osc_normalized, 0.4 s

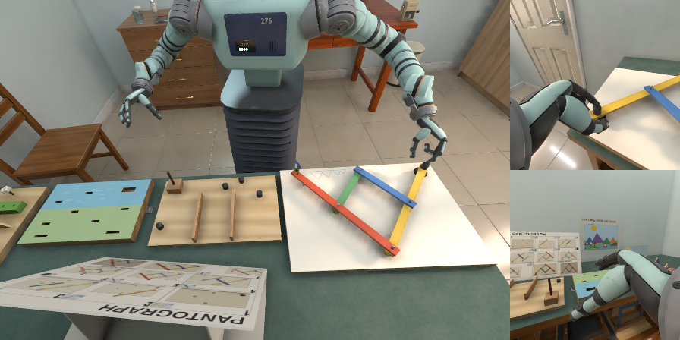R 356 -328 958, 61 55 -56, 79 -50 37, 81, tips 13 -10 103, 18 89 104, 3 90 105. L 355 506 867, 55 -33 -76, -52 -86 -1, 17, tips 12 -19 104, 14 -61 106, 5 -37 61. Base. Camera 887 138 1380, -64 -15 -75, -16 99 -7

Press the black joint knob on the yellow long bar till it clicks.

[-0.005, -0.007, 0.000, 0.002, -0.003, 0.000, -1.00, 0.000, 0.000, 0.000, 0.000, 0.000, 0.000, 0.000, 0.000, 0.000, -0.007, -0.001, -0.042, 0.008, -0.002, 0.003, 0.62, 0.000, 0.000, 0.000, -0.003, 0.007, 0.000, 0.000, 0.006, 0.009, 0.000, 0.000, 0.000]
